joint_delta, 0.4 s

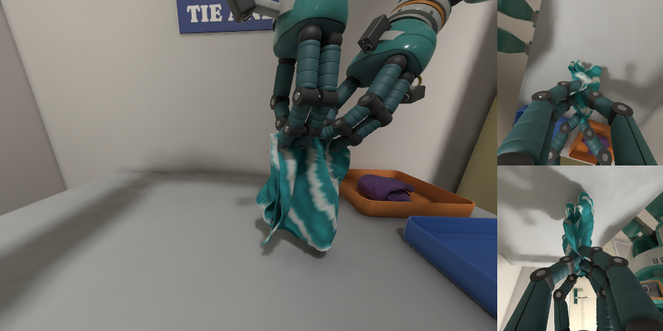R joints 97 69 -66 108 -56 69 34, 429 -78 183, -21 55 -81, -93 -38 -1, 0, tips 0 -7 147, 12 5 148, -12 5 148. L joints 145 36 -107 101 -54 68 101, 405 -22 186, -2 5 -100, 92 38 0, 0, tips 0 9 146, 12 -5 148, -12 -6 148. Torso joints 428. Base. Head 6 17. Camera 195 10 208, 95 10 -29, 10 -99 0

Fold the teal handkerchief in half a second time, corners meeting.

R482468487463478490479500t500519490i500485493m500484492 L468495483486480483488500t500481491i500514494m500516492 B500500500
